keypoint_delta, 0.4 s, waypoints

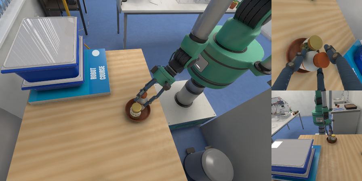R 81 577 317, -60 70 -38, -60 -71 -37, 63. Camera 690, 8 84 54, 100 -10 0

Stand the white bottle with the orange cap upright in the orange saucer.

R500500500512515507488486492
